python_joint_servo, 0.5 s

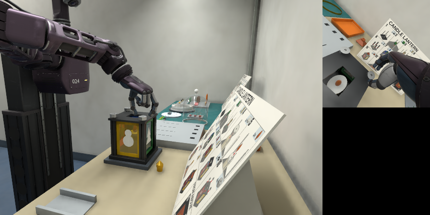R joints 107 60 -111 130 56 -62 75, 463 -152 148, 3 5 -100, 99 13 3, 35, tips 13 16 104, 20 63 105, 5 63 105, -8 34 55, -18 32 49. Torso joints 643. Base. Camera 691 -719 287, -28 94 -20, 96 29 2
arm.servo_j([1.871, 1.039, -1.937, 2.277, 0.971, -1.086, 1.308])
arm.gripper.move(0.035)
arm.move_thumb(0.013, 0.016, 0.104)
arm.move_index(0.020, 0.063, 0.105)
arm.move_middle(0.005, 0.063, 0.105)
arm.move_ring(-0.008, 0.034, 0.055)
arm.move_little(-0.018, 0.032, 0.049)
torso.move(0.643)
base.move(0.000, 0.000, 0.000)

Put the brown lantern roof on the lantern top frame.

arm.servo_j([1.889, 0.650, -1.916, 1.960, 1.084, -1.205, 1.280])
arm.gripper.move(0.036)
arm.move_thumb(0.013, 0.015, 0.104)
arm.move_middle(0.005, 0.064, 0.105)
arm.move_ring(-0.009, 0.034, 0.055)
arm.move_little(-0.018, 0.033, 0.049)
